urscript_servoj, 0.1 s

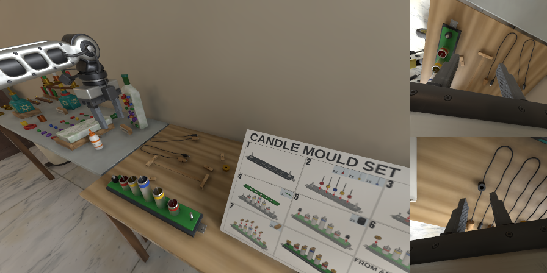R joints 104 95 -104 94 -91 90 -24, 334 -542 894, 0 0 -100, 40 -91 0, 38. L joints 123 69 -114 82 -80 99 104, 440 460 1009, 0 0 -100, 100 6 0, 64. Torso joints 354. Base. Camera 124 27 1244, 78 25 -58, 30 -95 0
servoj([1.8133, 1.6511, -1.8120, 1.6449, -1.5908, 1.5746, -0.4195]) # right
rq_move(168) # right
servoj([2.1551, 1.2091, -1.9907, 1.4261, -1.3913, 1.7247, 1.8156]) # left
rq_move(107) # left
set_torso([0.354])
set_base([0.000, 0.000, 0.0000])

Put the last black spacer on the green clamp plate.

servoj([1.7481, 1.6715, -1.8585, 1.6346, -1.5966, 1.4628, -0.4397]) # right
rq_move(161) # right
set_base([0.000, 0.000, -0.0003])
